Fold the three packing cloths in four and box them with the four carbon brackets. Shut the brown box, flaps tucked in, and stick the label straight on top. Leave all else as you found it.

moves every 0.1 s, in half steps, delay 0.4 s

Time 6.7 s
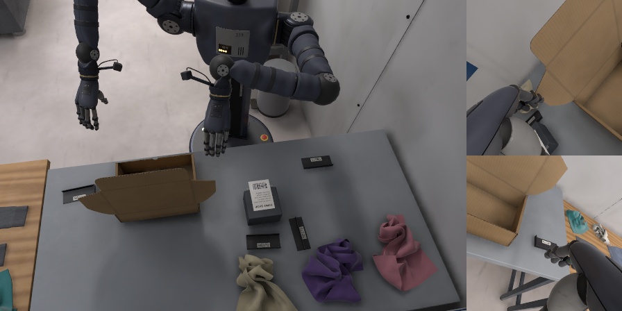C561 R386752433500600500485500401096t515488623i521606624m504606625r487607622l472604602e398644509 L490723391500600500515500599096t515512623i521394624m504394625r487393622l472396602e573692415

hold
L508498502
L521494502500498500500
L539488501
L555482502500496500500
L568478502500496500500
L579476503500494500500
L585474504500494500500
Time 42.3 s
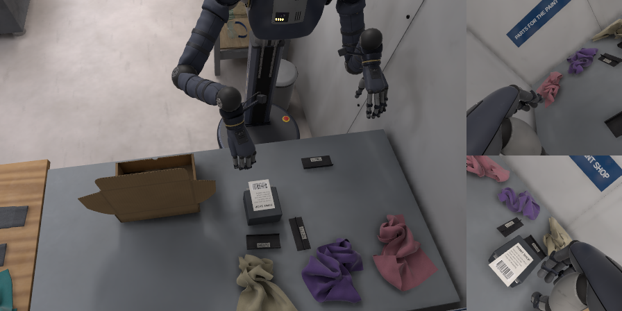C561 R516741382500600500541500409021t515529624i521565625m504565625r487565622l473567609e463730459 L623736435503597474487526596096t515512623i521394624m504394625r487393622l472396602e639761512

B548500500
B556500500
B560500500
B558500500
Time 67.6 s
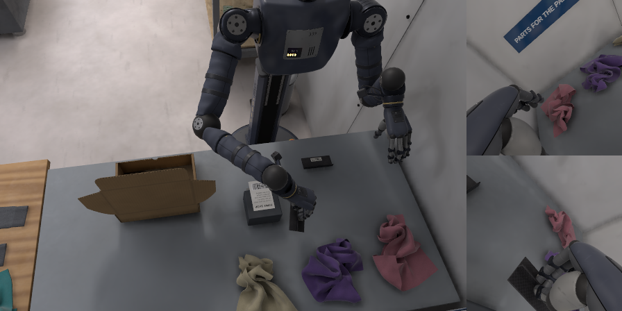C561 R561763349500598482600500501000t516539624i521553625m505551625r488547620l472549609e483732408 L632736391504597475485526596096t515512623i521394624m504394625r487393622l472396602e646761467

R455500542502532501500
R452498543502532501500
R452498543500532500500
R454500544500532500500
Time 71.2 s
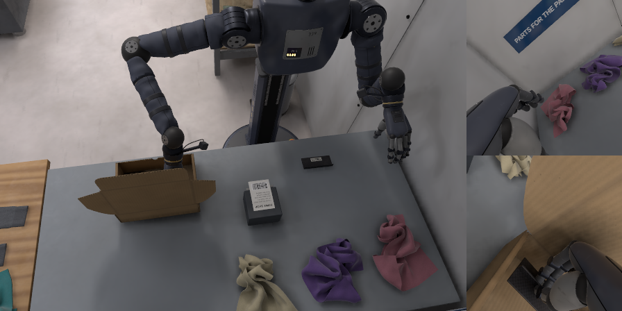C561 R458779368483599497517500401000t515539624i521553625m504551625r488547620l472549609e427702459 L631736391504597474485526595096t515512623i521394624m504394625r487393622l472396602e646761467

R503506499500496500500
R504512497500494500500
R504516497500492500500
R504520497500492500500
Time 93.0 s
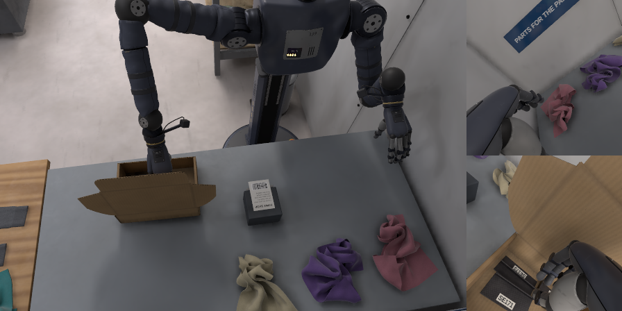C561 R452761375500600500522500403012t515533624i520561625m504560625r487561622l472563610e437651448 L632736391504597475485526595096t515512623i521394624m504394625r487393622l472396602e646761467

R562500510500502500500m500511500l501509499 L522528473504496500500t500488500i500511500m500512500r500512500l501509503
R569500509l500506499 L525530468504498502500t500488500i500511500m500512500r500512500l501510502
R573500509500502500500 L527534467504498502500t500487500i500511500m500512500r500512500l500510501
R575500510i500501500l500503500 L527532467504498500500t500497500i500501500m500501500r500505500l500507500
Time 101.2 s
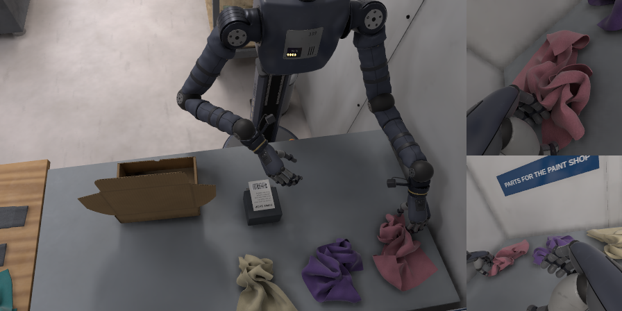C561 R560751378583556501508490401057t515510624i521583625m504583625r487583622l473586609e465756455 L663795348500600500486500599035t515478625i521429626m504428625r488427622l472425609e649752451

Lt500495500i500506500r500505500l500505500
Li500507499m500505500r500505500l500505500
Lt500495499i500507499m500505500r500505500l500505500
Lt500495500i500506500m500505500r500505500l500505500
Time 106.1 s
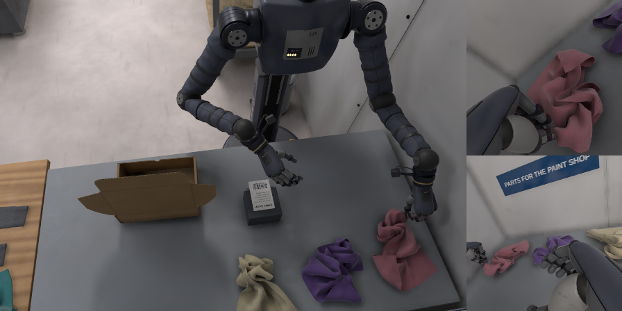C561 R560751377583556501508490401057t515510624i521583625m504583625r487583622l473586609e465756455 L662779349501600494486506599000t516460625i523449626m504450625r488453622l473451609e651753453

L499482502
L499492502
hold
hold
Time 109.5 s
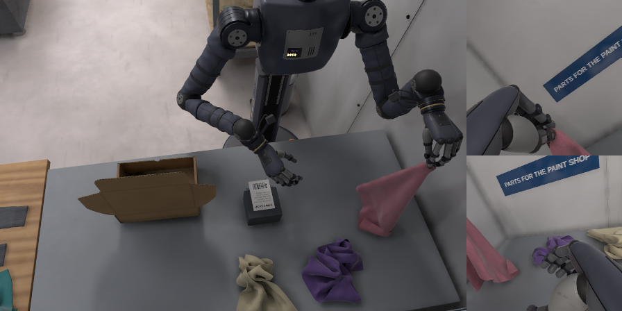C561 R560751378583556501508490401057t515510624i521583625m504583625r487583622l473586609e465756455 L642700357507582444488557582000t516460625i523448626m504451625r488453622l473451609e651743439

L493490505497500501500
hold
hold
hold
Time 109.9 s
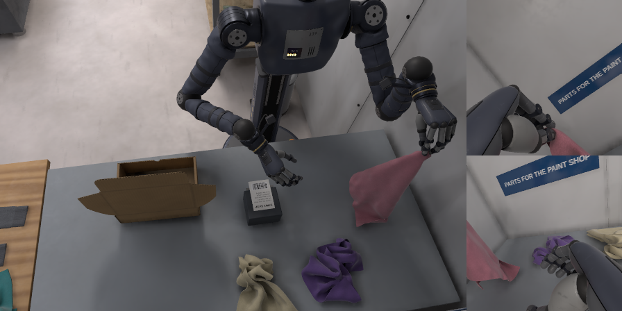C561 R560751378583556501508490401057t515510624i521583625m504583625r487583622l473586609e465756455 L634690362509577437490564577000t516460625i523448626m504451625r488453622l473451609e649741436

hold
hold
hold
hold
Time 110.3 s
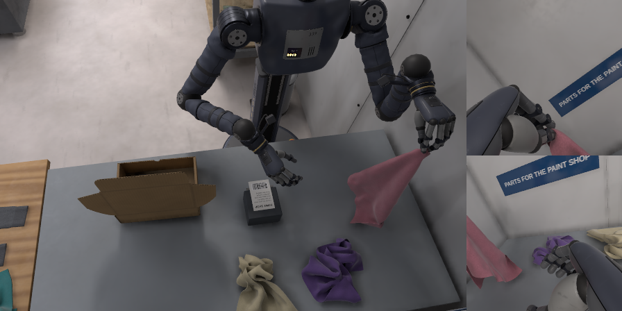C561 R560751378583556501508490401057t515510624i521583625m504583625r487583622l473586609e465756455 L633688363508577436489564576000t516460625i523448626m504451625r488453622l473451609e648741435

hold
hold
hold
hold
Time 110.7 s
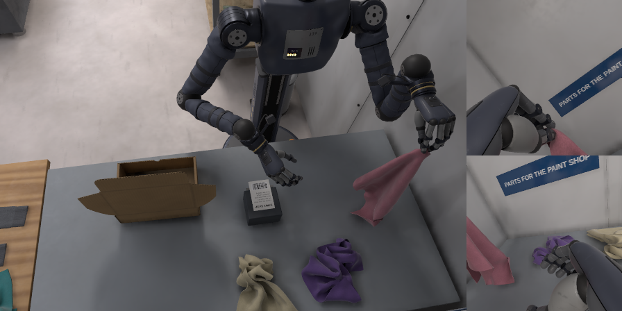C561 R560751378583556501508490401057t515510624i521583625m504583625r487583622l473586609e465756455 L633688363508577436489564576000t516460625i523448626m504451625r488453622l473451609e648741435

hold
hold
hold
hold
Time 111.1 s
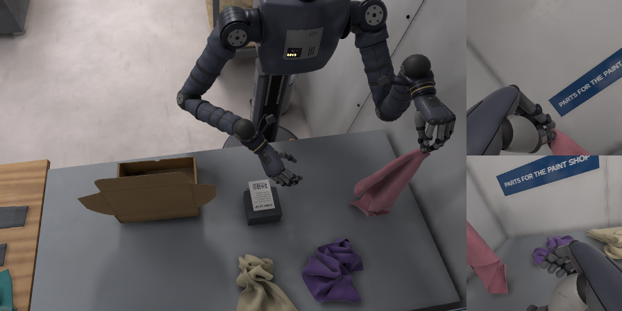C561 R560751378583556501508490401057t515510624i521583625m504583625r487583622l473586609e465756455 L633688363508577436489564576000t516460625i523448626m504451625r488453622l473451609e648741435

hold
hold
hold
hold
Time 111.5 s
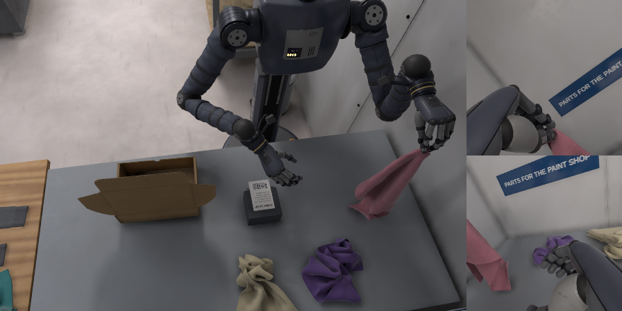C561 R560751378583556501508490401057t515510624i521583625m504583625r487583622l473586609e465756455 L633688363508577436489564576000t516460625i523448626m504451625r488453622l473451609e648741435

hold
hold
hold
hold
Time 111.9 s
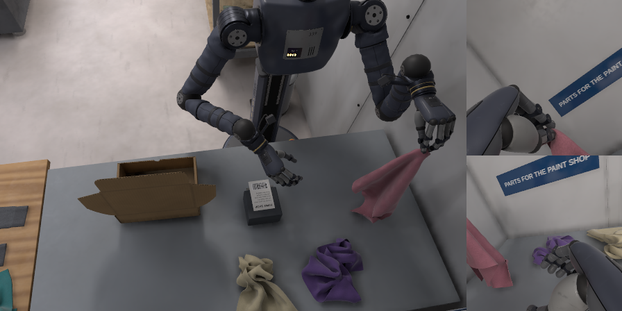C561 R560751378583556501508490401057t515510624i521583625m504583625r487583622l473586609e465756455 L633688363508577436489564576000t516460625i523448626m504451625r488453622l473451609e648741435

hold
hold
hold
hold
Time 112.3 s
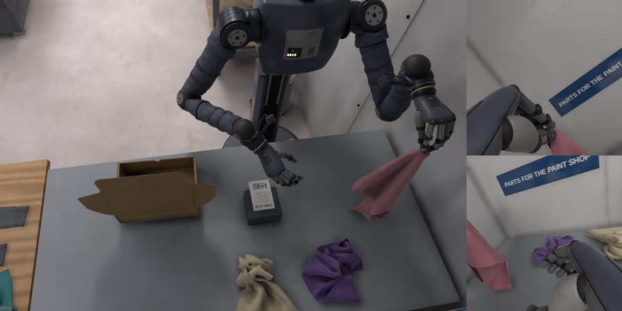C561 R560751378583556501508490401057t515510624i521583625m504583625r487583622l473586609e465756455 L633688363508577436489564576000t516460625i523448626m504451625r488453622l473451609e648741435

hold
hold
hold
hold
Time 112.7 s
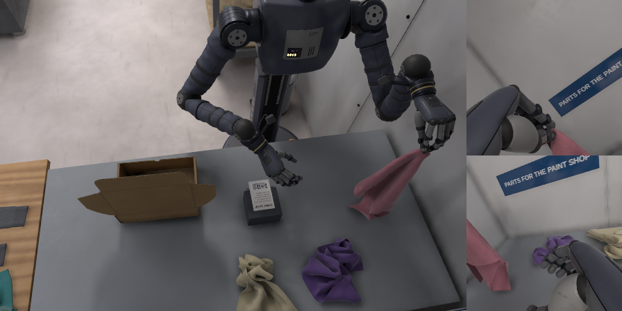C561 R560751378583556501508490401057t515510624i521583625m504583625r487583622l473586609e465756455 L633688363508577436489564576000t516460625i523448626m504451625r488453622l473451609e648741435

hold
hold
hold
hold
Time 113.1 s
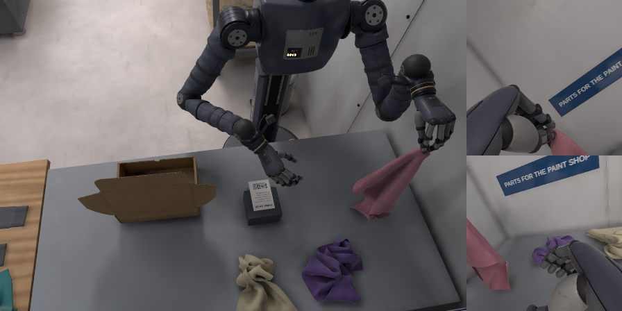C561 R560751378583556501508490401057t515510624i521583625m504583625r487583622l473586609e465756455 L633688363508577436489564576000t516460625i523448626m504451625r488453622l473451609e648741435

hold
hold
hold
hold
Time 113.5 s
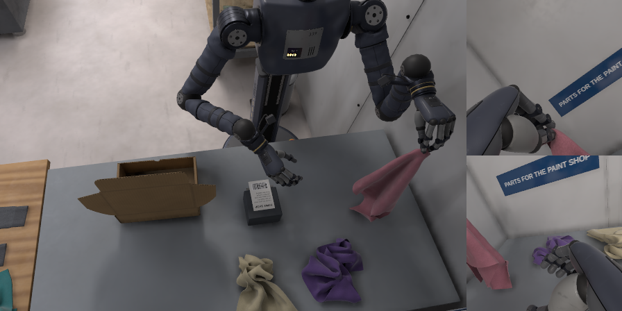C561 R560751378583556501508490401057t515510624i521583625m504583625r487583622l473586609e465756455 L633688363508577436489564576000t516460625i523448626m504451625r488453622l473451609e648741435

hold
L499498502500496500500
L500496500498492499500
L498494499499488497500
L498494499499486497500
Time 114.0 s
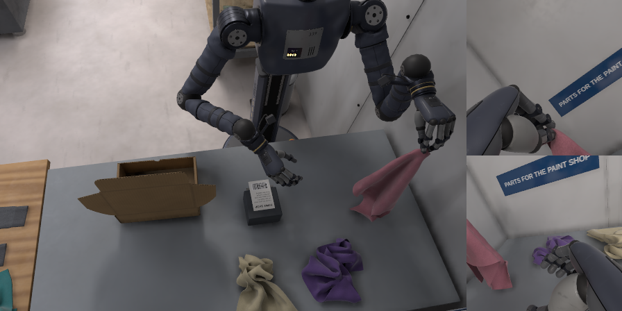C561 R560751378583556501508490401057t515510624i521583625m504583625r487583622l473586609e465756455 L633688363508577436489564576000t516460625i523448626m504451625r488453622l473451609e648741435

L498492499496482498500
L498492499496478498500
L498490499497476496500
L499490497497476496500
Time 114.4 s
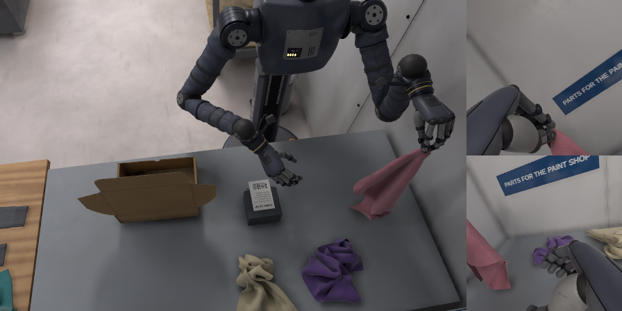C561 R560751378582556501508490401057t515510624i521583625m504583625r487583622l473586609e465756455 L633688363513576437485565575000t516460625i523448626m504451625r488453622l473451609e648740434

L499490497497476496500
L499492497499476497500
L498490499498478499500
L499490497496478498500
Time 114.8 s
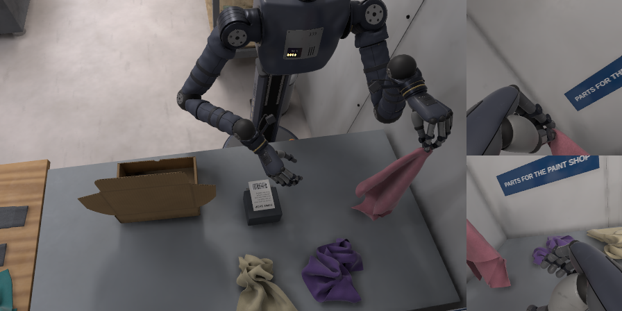C561 R560751378582556501508490401057t515510624i521583625m504583625r487583622l473586609e465756455 L633686363525574438475567570000t516460625i523448626m504451625r488453622l473451609e645738431

L499490497497476496500
L499492497497476496500
L499492497497476496500
L499492497499476497500
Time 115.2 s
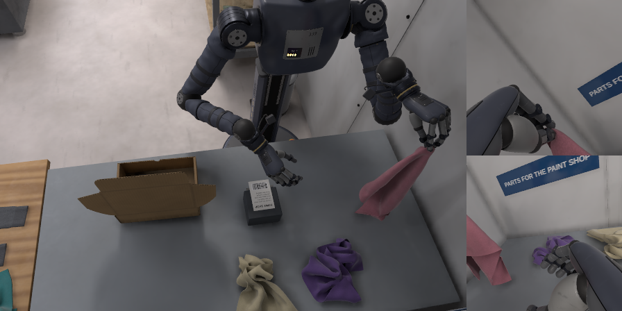C561 R560751378583556501508490401057t515510624i521583625m504583625r487583622l473586609e465756455 L634684362536573442464568564000t516460625i523448626m504451625r488453622l473451609e642735427

L499490497498478499500
L499490497496478498500
L501490498497476496500
L501492498497476496500
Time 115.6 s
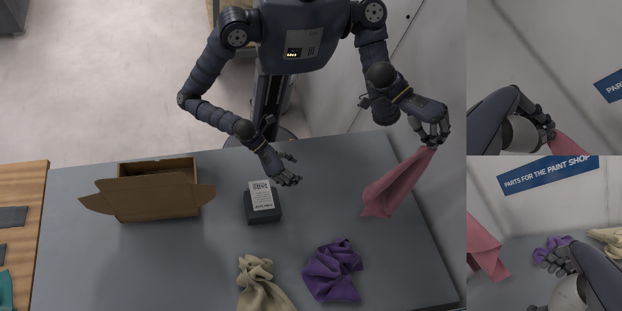C561 R560751378583556501508490401057t515510624i521583625m504583625r487583622l473586609e465756455 L634682362548571448455571555000t516460625i523448626m504451625r488453622l473451609e639732424

L499492497497478496500
L499490497498478499500
L499490497498476499500
L499490497497476496500
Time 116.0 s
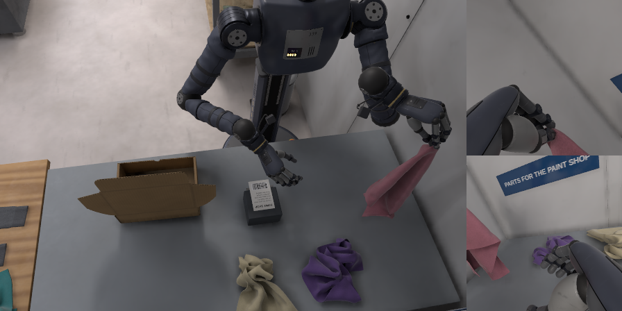C561 R560751378583556501508490401057t515510624i521583625m504583625r487583622l473586609e465756455 L634680362557569455448572545000t516460625i523448626m504451625r488453622l473451609e636728421

L500492496497478496500e478486489
L502492496496478498500e467492490
L502492496496478498500e467492490
L499490497497478496500e469490491
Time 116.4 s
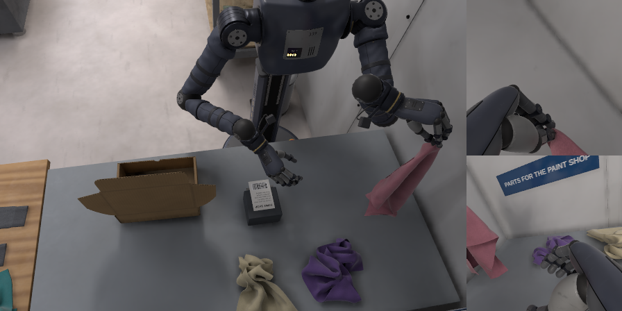C561 R560751378583556501508490401057t515510624i521583625m504583625r487583622l473586609e465756455 L635678361565567465442574535000t516460625i523448626m504451625r488453622l473451609e633724418

L500492496499478497500e470488492
L501492498499482497500e474490494
L501494498498486499500e482494496
L501496498498490499500
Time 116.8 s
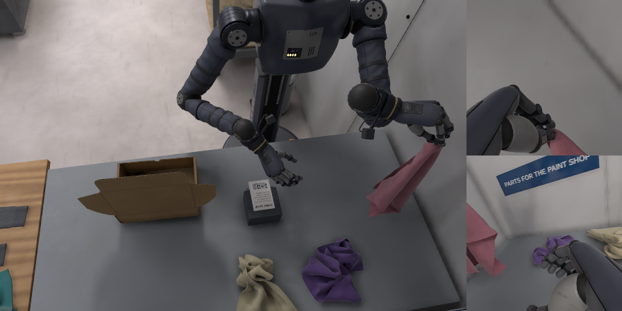C561 R560751378583556501508490401057t515510624i521583625m504583625r487583622l473586609e465756455 L635676361571566475439576523000t516460625i523448626m504451625r488453622l473451609e627722416

hold
hold
hold
hold
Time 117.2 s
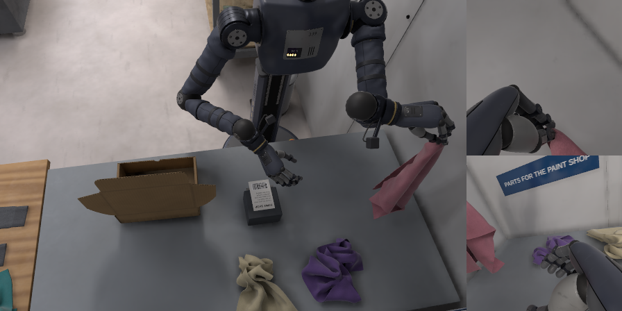C561 R560751378583556501508490401057t515510624i521583625m504583625r487583622l473586609e465756455 L635675360575564483437576515000t516460625i523448626m504451625r488453622l473451609e622720414

hold
hold
hold
hold
hold
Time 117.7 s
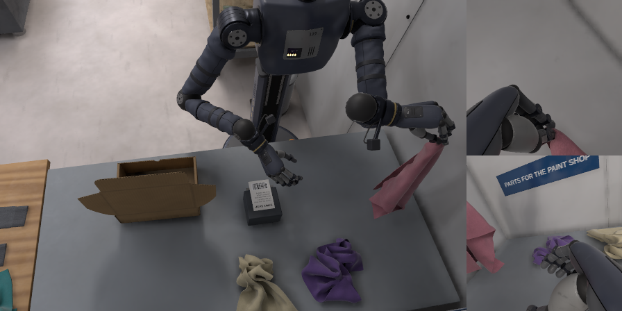C561 R560751378583556501508490401057t515510624i521583625m504583625r487583622l473586609e465756455 L635675360575564484437577514000t516460625i523448626m504451625r488453622l473451609e621719414

hold
hold
hold
hold
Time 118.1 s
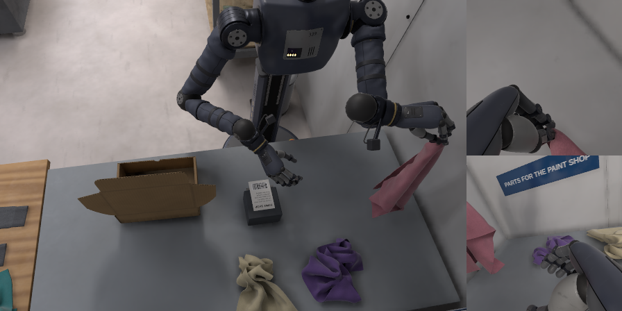C561 R560751378583556501508490401057t515510624i521583625m504583625r487583622l473586609e465756455 L635675360575564484437577514000t516460625i523448626m504451625r488453622l473451609e621719414

R509500500501504498500t500508500i500493500m500493500r500492500l500492500
R520502496501506498500t500513500i500488500m500488500r500488500l500487500
R532506493502508496500t500512500i500488500m500488500r500488500l500488500
R540508491502512496500t500503500i500496500m500497500r500495500l500495500
R550512489504514495500t500505499i500497499m500499500r500496500l500496500
